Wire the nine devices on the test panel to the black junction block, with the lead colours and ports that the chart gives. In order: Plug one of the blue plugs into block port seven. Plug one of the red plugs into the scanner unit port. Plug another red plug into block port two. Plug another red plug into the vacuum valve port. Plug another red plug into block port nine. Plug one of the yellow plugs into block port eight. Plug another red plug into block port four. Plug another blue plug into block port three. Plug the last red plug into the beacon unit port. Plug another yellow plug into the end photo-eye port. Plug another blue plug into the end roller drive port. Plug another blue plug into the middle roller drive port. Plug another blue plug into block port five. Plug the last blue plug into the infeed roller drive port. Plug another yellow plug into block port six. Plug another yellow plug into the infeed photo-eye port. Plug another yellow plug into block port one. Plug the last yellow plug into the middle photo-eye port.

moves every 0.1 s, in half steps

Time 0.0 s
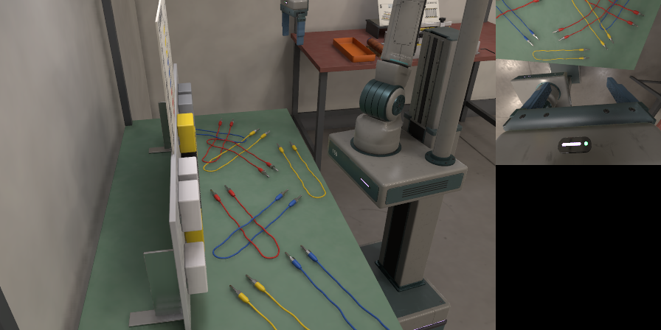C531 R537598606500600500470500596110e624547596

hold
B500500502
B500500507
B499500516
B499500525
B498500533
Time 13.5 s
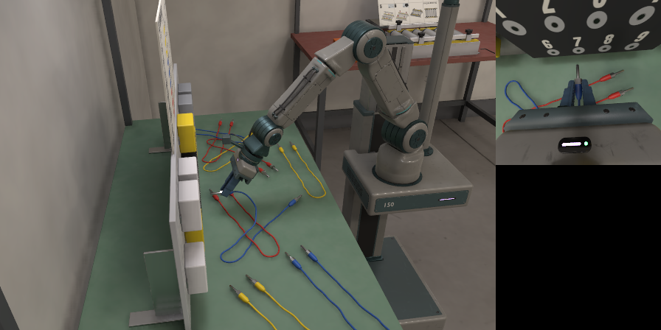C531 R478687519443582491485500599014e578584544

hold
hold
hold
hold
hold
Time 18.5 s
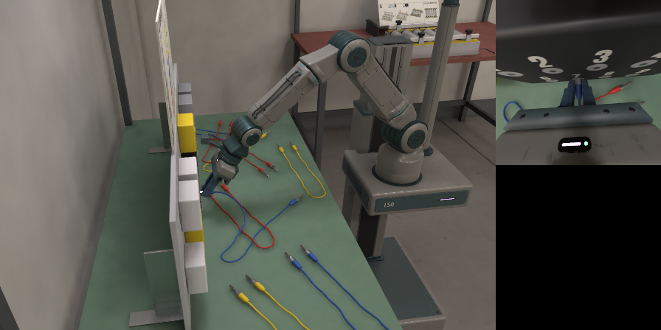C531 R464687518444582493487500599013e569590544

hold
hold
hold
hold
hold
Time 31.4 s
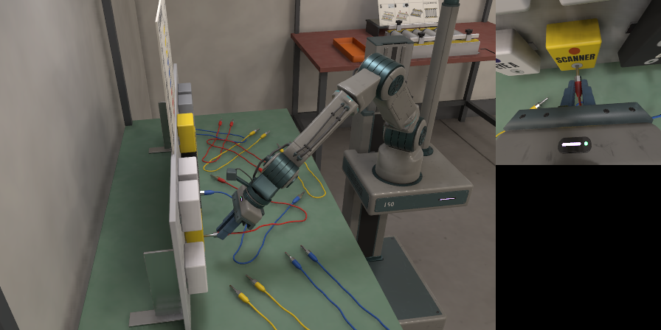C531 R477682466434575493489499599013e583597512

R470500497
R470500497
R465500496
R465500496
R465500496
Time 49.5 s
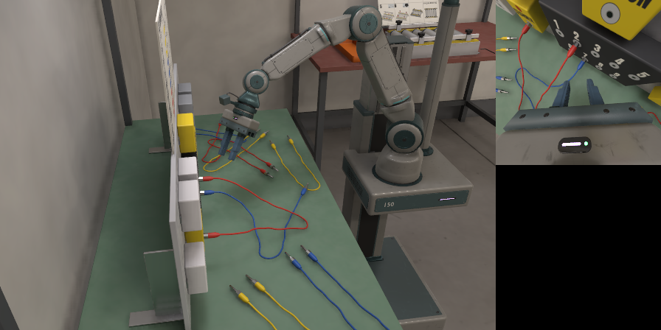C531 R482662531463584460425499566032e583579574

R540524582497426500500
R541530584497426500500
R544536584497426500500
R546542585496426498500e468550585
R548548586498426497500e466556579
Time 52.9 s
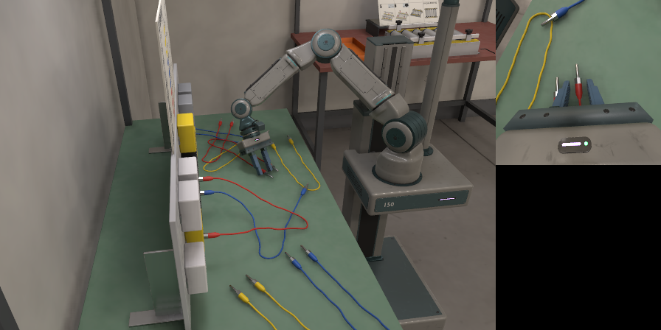C531 R513703571533582453418500443032e566607614

R500506500
R500506500500502500468
hold
hold
hold
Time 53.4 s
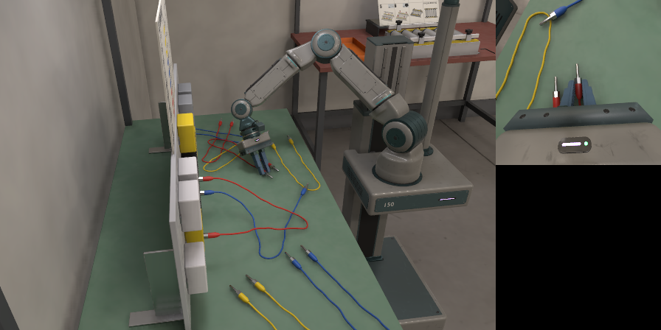C531 R512704571532582453418499443014e566607614

hold
hold
hold
hold
hold
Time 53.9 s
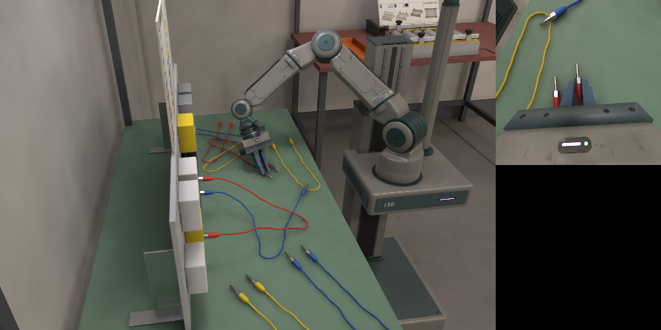C531 R512704571532582453418499443014e566607614

hold
R494490502500514497500
R481474504500532497500
R465464506500550500500e529476506
R451462508501562502500e532472504
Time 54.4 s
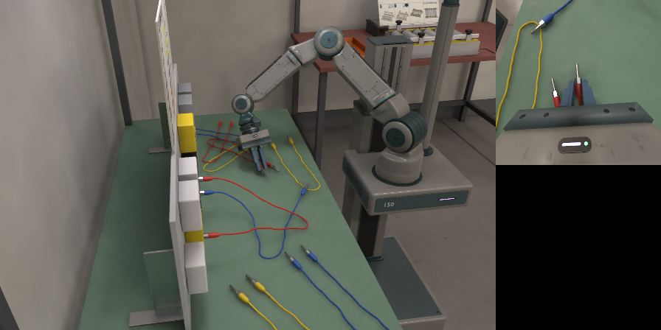C531 R508700572522582447408501462013e569604614

R445466510501568502500e528464487
R444470511500570500500e525458472
R443472514500570500500
R441474518501570502500
R443476517501570502500
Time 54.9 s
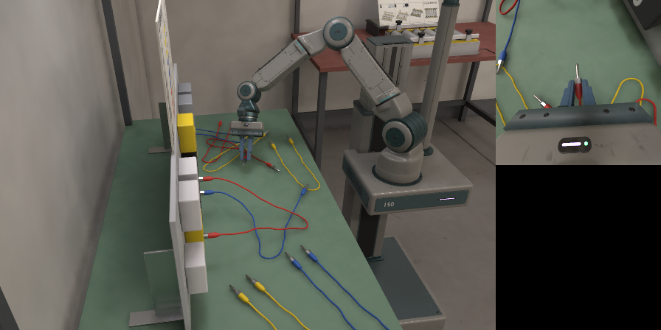C531 R493692576487583445403501524013e575595609

R445478515503570500500
R444478518502570499500
R445478520500570500500
R446480521501570502500
R446480521503570500500
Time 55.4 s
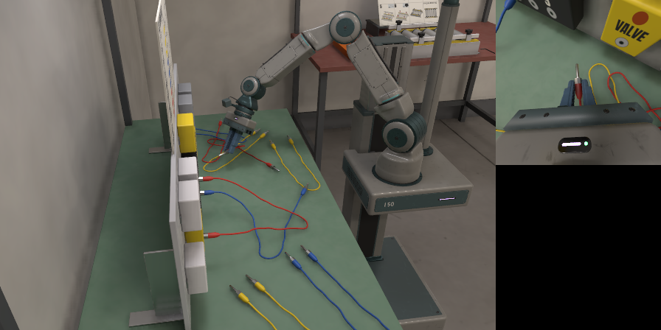C531 R480686580460583462432501573013e577588598

R448484520502568499500
R451488521502566499500
R457494516501554502500
R466500507501538502500
R481504504502520499500
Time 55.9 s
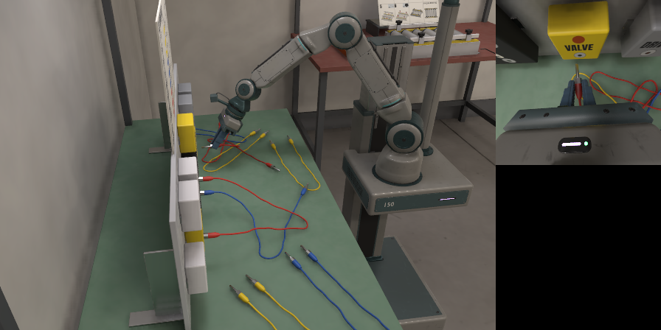C531 R467684585446584491484501599013e572586580

hold
hold
R501500502
hold
hold
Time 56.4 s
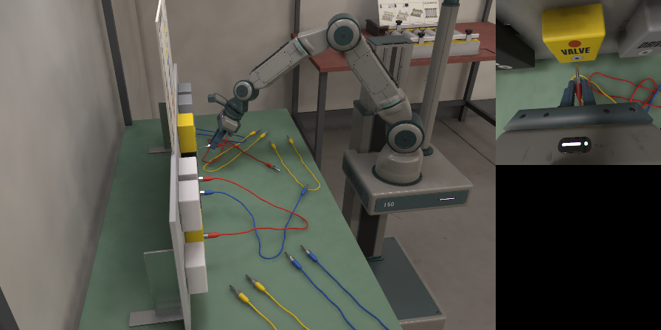C531 R466684586446584493487500599013e571586578

hold
hold
hold
R498498501
R494494502498502501500
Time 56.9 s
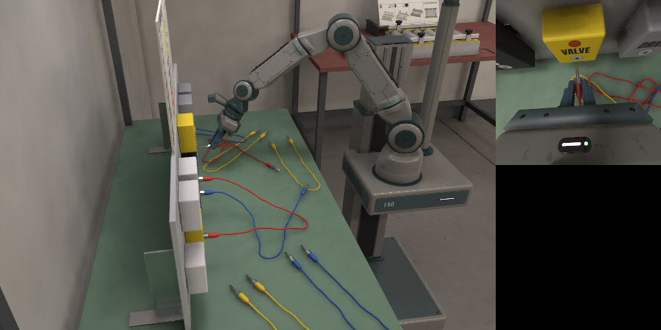C531 R466684586446584493487500599013e571586579

R488494501
R482496498
R476498498
R475500496
R472500495
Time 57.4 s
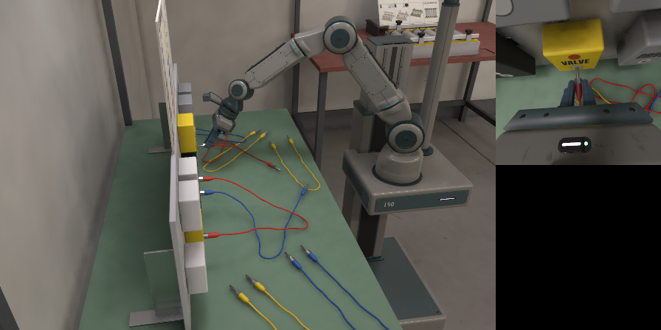C531 R461683585446584493487501599014e568588578

R469500495
R464498494
R465498496
R463500497
R476500498
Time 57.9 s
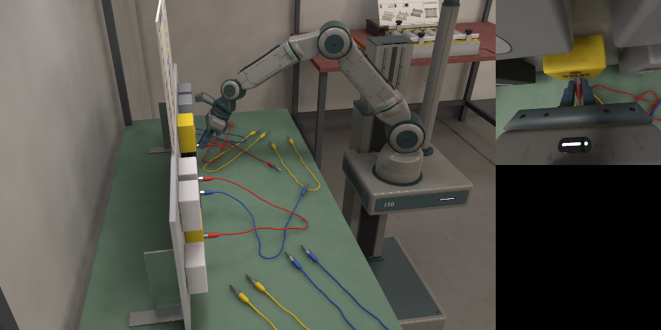C531 R456683585448585492487501599014e564591577

hold
hold
R493500500
R503500500
R506500501
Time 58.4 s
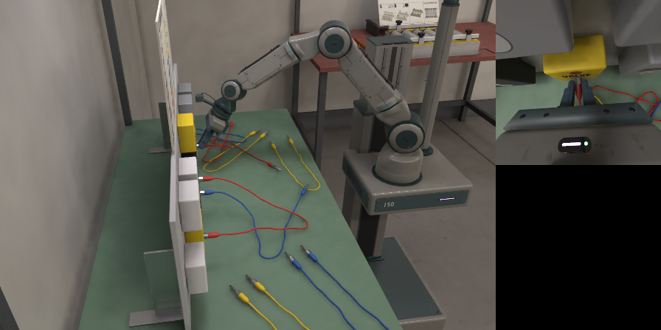C531 R456683585446584493487500599014e565591577

hold
hold
R500498500
hold
hold
hold
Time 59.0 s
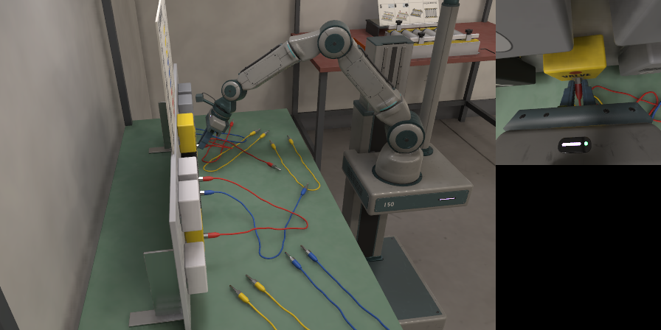C531 R456683585446584493487501599013e565591577

R500500500501500502518
hold
hold
hold
R503498500
R520484500500490500500
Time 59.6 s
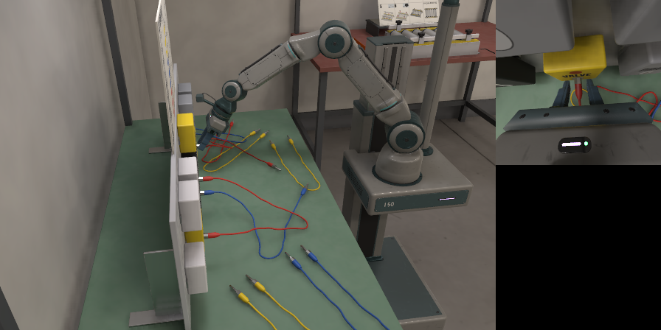C531 R456683585446584493487500599031e565591577

R541468502500478500500
R560458504500460500500
R572460500500440500500
R573472499500428500500
R572484497499426498468
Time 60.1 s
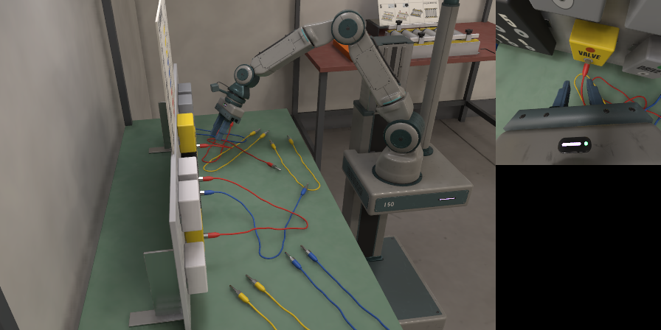C531 R470674585451583476455499589031e578585590

R568498498497426500500
R566506499497426500500
R567514504497424500500
R567520504499424498500
R568526505499426498500
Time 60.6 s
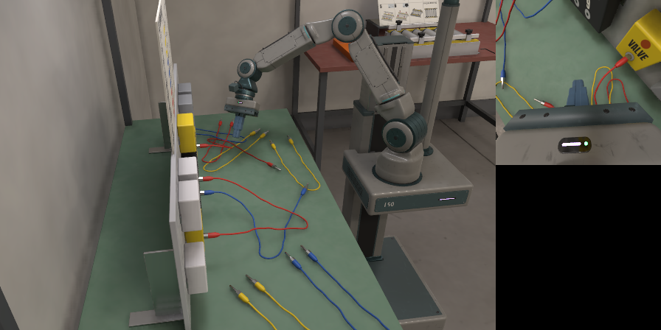C531 R489676585480583448406500535000e580588602

R569528507499426498500
R570534508499426498500
R570538511499426498500
R569546510499426498500
R566554509499428498500e476532522
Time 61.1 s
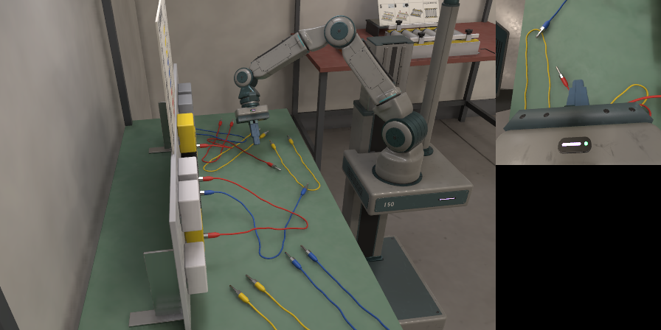C531 R508685587517582446405500469000e575595609

R552556504499442498500
R536550501499458498500
R518532497502476499500
hold
R502502499500500500500
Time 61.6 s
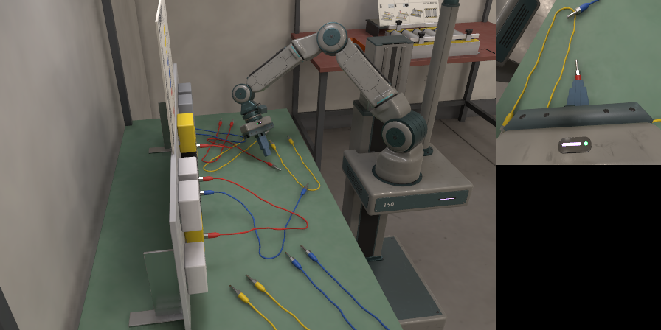C531 R516695587535582455420500440000e571600612

hold
R500500500500500500532
hold
hold
hold
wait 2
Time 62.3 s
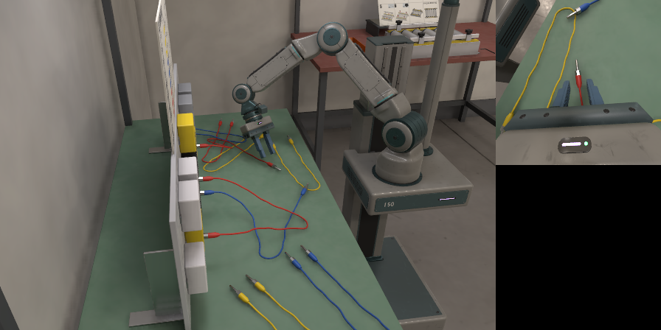C531 R516695587535582454420500440032e571600612

R513516483500498500500
R523532471500496500500
R521538475500496500500
R511536487
R502526496498498501500
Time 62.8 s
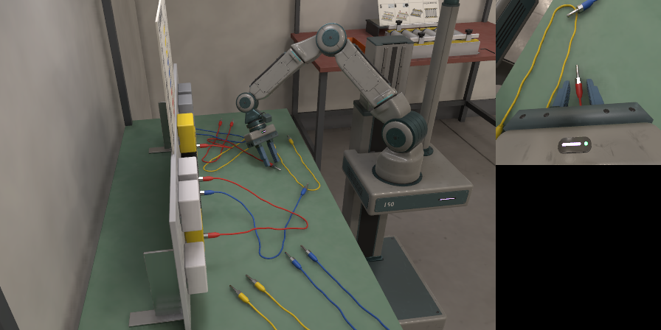C531 R520703582536582455421500438032e569602612

R499516498
R500506500500500500500
hold
R500506500502500499468
hold
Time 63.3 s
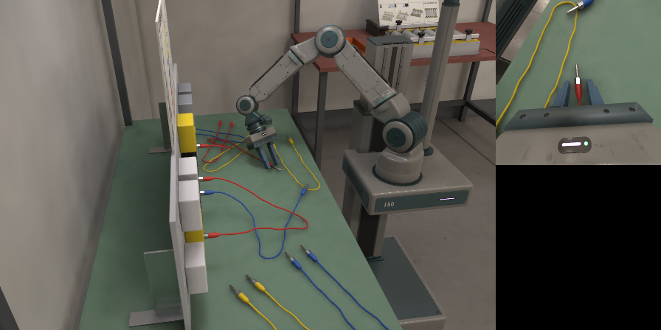C531 R520704582536582455422500438032e569602612

hold
hold
hold
hold
R497480502502512499500
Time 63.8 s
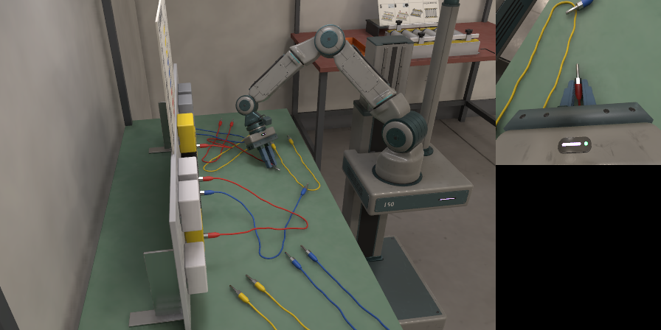C531 R519704582536582455422499438014e569603612

R490450500502528499500
R473428487502548499500
R460426475500564500500
R447438464500572500500
R444452457501574502500
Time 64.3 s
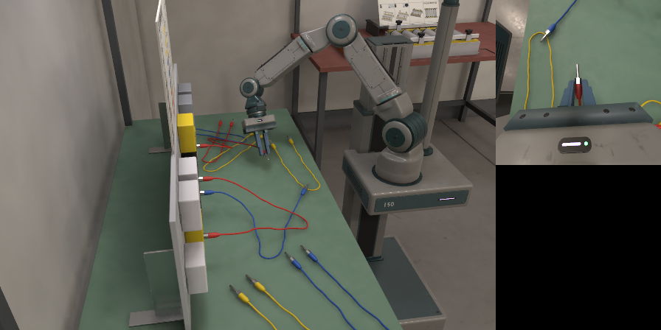C531 R511688578513582445402501478014e578592607

R440464447501574502500
R439470446501574502500
R436472445501574502500
R436476445501574502500
R435480444501576502500
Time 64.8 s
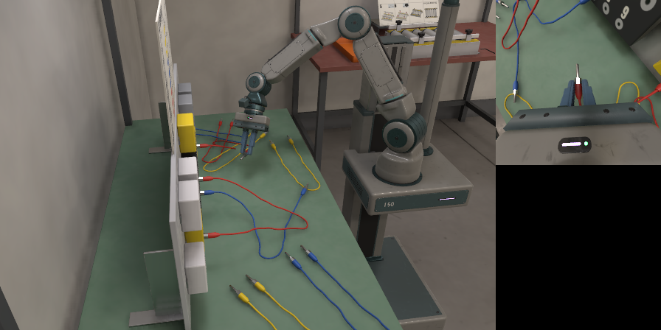C531 R494680564475583450410501545014e583583593

R437482444501574502500
R439490446501572502500
R441498449503572500500e486494419
R446510455502566499500e477502420
R452520461501560502500e472508417
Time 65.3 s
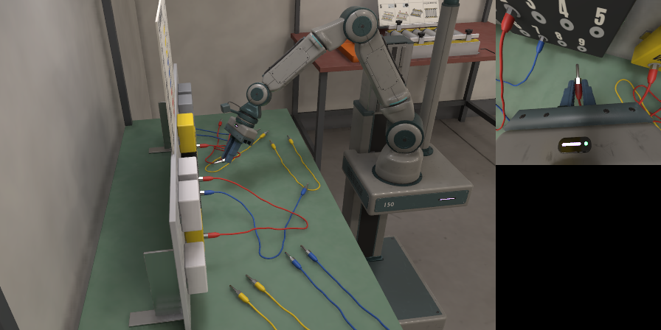C531 R478679551451584476456500590013e580580573

R461534469501552502500e470516413
R472544481501540502500e470520421
R484544492500526500500
R493526497500514500500
hold
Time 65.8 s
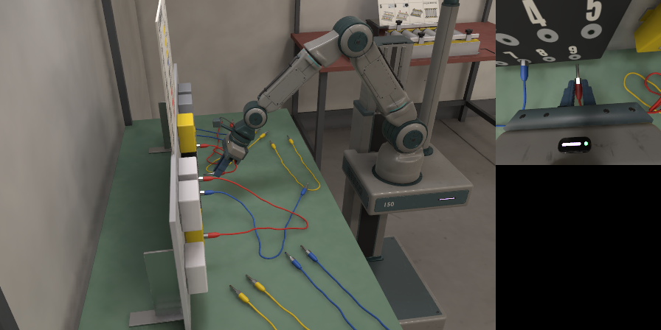C531 R471687546445583492486500599013e574584557

hold
hold
hold
hold
hold
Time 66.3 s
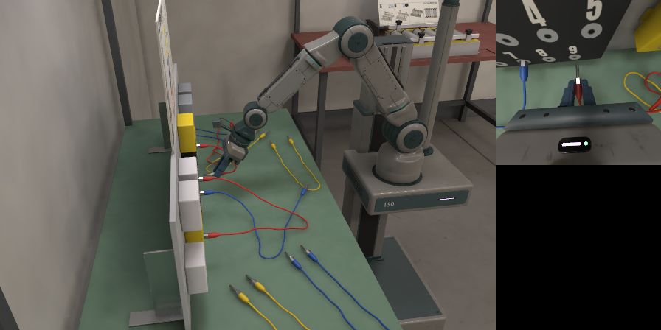C531 R471688546445583493487500599013e574584557

hold
R499500498
R492496496
R485494493502498499500
R479494495
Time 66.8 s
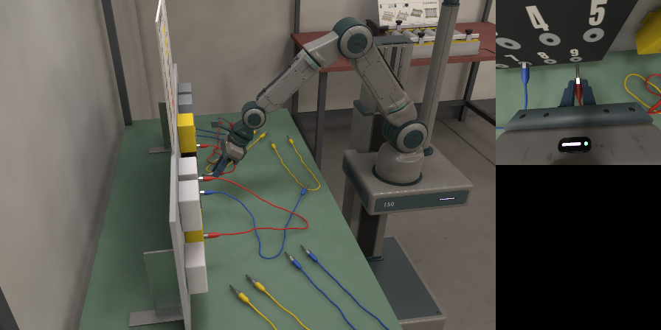C531 R470687545446584493486500599013e573585556

R475498496500500500500
R473500497
R466500495
R468502496
R462498495
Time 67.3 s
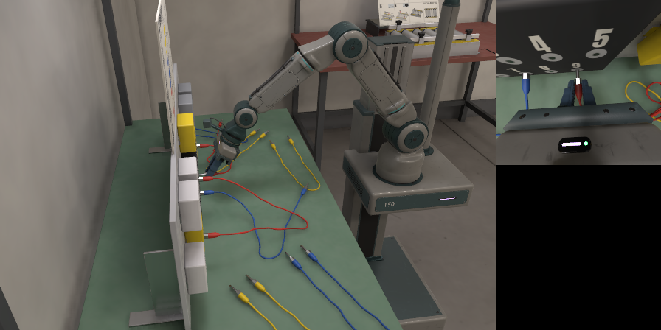C531 R464687545447584493486500599014e569588555

R462500495
R462500495
hold
hold
hold
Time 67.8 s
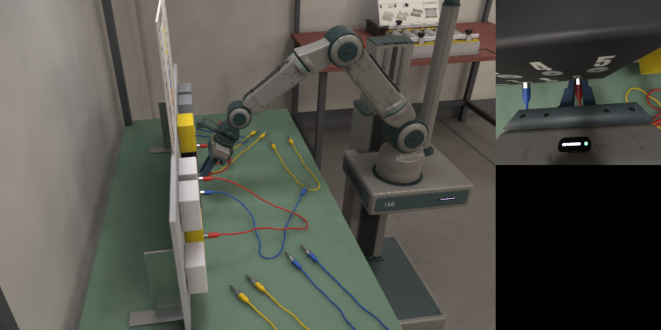C531 R461687544448585493486500599013e566590555

R494500499
R500500500
R503500500
hold
R501500502500500500500
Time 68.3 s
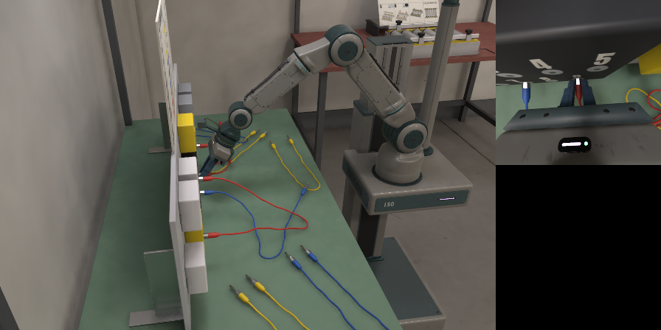C531 R461687544446584493486500599013e567589555

hold
hold
hold
hold
hold
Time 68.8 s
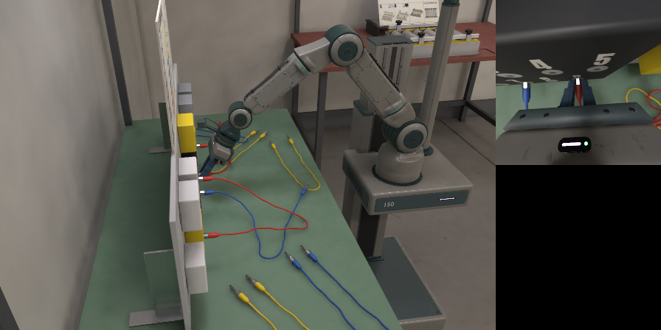C531 R461687544446584493486500599013e567589555

hold
hold
hold
hold
hold
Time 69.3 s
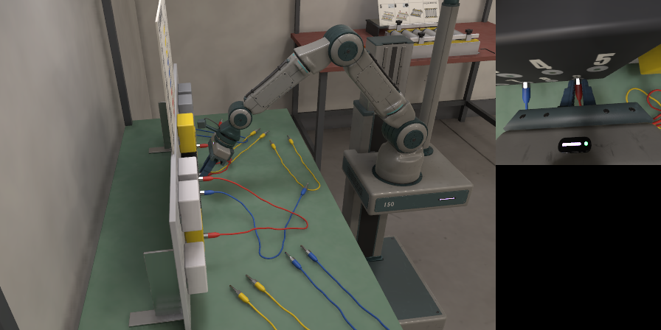C531 R461687544446584493486500599013e567589555

hold
hold
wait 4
R503500500500500500518
hold
R500500500
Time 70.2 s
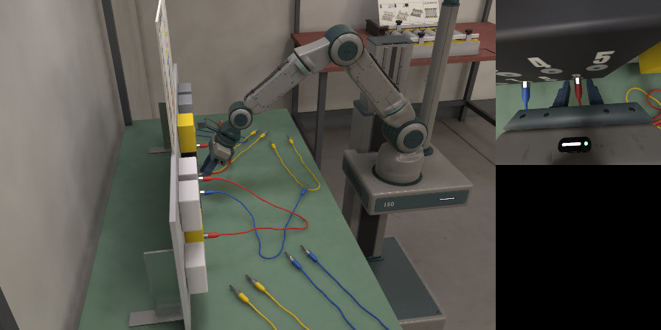C531 R461687544446584493486500599031e567589555

hold
R508492504500506500500
R525476514500516500500
R539464534500532500500
R548462564500552500500
